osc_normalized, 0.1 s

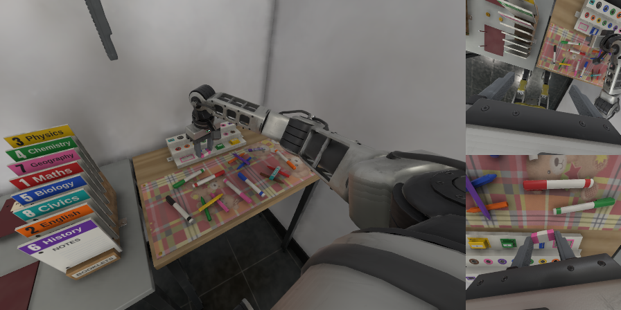R 577 -254 63, 13 3 -99, -18 98 1, 43. L 432 -11 420, 0 0 -100, 0 -100 0, 110. Base. Head -36 40. Camera 109 -50 460, 62 -45 -64, -58 -81 0

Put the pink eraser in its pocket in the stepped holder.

[0.074, 0.074, -0.015, 0.003, 0.003, -0.107, 0.29, 0.000, 0.000, 0.000, 0.000, 0.000, 0.000, -1.00, 0.000, 0.000, 0.000, 0.000, 0.000]
